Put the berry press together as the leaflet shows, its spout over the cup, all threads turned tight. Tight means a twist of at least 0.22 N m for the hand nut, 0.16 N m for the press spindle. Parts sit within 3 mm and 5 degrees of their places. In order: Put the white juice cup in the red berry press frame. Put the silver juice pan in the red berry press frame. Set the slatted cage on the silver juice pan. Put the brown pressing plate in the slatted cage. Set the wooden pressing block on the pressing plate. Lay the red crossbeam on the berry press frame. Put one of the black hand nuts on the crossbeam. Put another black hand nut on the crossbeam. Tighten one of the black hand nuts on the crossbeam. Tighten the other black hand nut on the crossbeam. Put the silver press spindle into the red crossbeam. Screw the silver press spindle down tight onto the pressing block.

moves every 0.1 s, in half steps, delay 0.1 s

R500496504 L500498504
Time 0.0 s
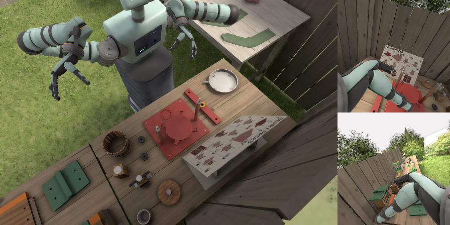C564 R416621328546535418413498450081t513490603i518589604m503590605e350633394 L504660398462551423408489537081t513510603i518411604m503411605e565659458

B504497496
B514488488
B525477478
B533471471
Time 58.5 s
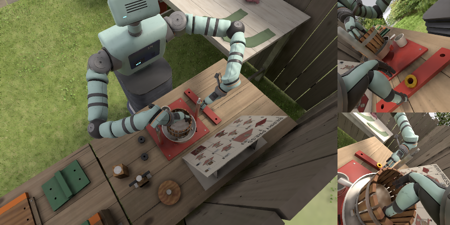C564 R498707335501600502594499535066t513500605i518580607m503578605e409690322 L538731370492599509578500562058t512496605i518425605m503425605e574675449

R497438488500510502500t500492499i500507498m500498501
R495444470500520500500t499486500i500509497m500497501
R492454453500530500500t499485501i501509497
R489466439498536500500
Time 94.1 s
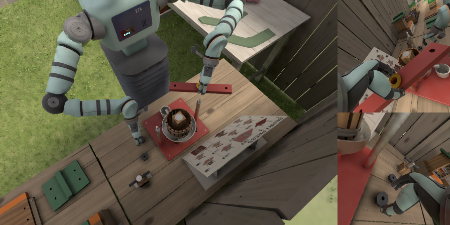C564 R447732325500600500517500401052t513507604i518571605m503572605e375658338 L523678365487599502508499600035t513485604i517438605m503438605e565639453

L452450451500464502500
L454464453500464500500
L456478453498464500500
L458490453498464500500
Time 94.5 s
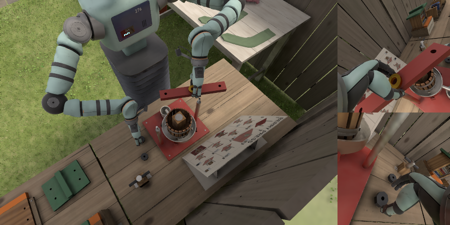C564 R447733325500600500517500401052t513507604i518571605m503572605e375658338 L513668353486599499482498598035t511485604i517438605m503437605e559631437

L460502454500466500500
L461510456500466500500
L465516460498468500500t503479495
R500496502 L470522467498472500500
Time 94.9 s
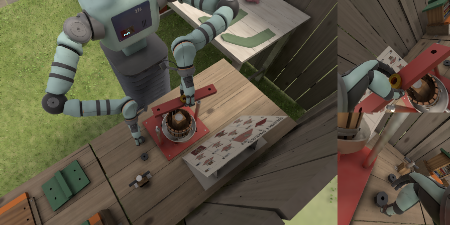C564 R447733325500600500517500401052t513507604i518571605m503572605e375658338 L504669342487599496457498590035t511485604i517438605m503437605e548627423

L480526480500482500500
L489524489500490500500
L496514498
L500500504498498500500
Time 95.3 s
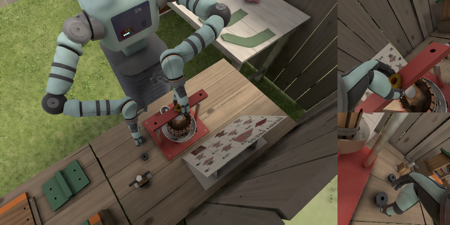C564 R447733324500600500517500401052t513507604i518571605m503572605e375658338 L499676336488599494443498582035t512485604i517438605m503437605e540630415

hold
hold
hold
hold
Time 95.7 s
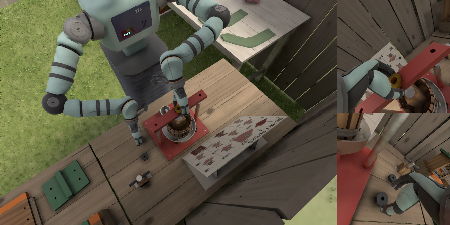C564 R447733324500600500517500401052t513507604i518571605m503572605e375658338 L499677336488599493443499582035t512485604i517438605m503437605e540630415

hold
hold
L501492506
hold
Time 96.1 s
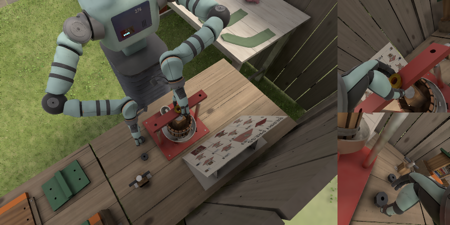C564 R447733324500600500517500401052t513507604i518571605m503572605e375658338 L499677336488599493443499582035t512485604i517438605m503437605e540630415

hold
L500494504
L500498504
L501502506498500500500
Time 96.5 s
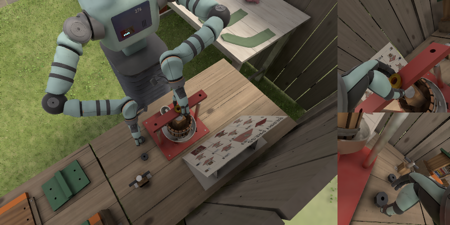C564 R447733324500600500517500401052t513507604i518571605m503572605e375658338 L499677336488599493443499582035t512485604i517438605m503437605e540630415

L501508506
L501512506
L500510504
hold
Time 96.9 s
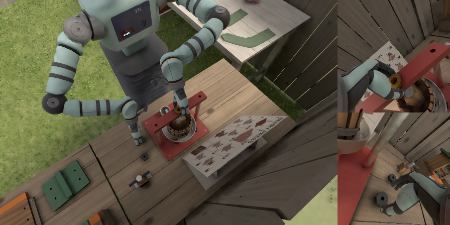C564 R447733324500600500517500401052t513507604i518571605m503572605e375658338 L499680336488599492443499582035t512485604i517438605m503437605e540632415

hold
hold
L501508506
L501522506
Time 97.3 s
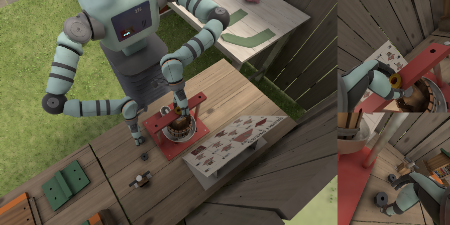C564 R447733324500600500517500401052t513507604i518571605m503572605e375658338 L499681336488599492443499582035t512485604i517438605m503437605e540633415

L500522504
L500516504
L500506504
hold
